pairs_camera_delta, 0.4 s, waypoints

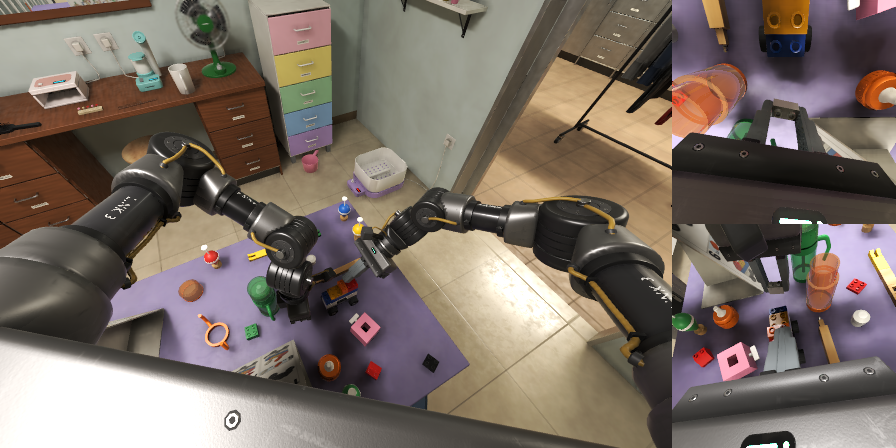R 32 141 689, -70 65 28, -45 -71 54, 0. L -91 226 688, 0 60 80, 22 78 -59, 31. Base. Camera 750, 0 -60 -80

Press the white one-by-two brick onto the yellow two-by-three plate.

R: position x=+0 y=+1 z=+1 rotation rx=+0.1 ry=+0.1 rz=+0.0 grip=+1 | L: position x=+53 y=-53 z=-29 rotation rx=-0.2 ry=-6.8 rz=-9.1 grip=-31 | base forward=+0 left=+0 turn_left=+0.0
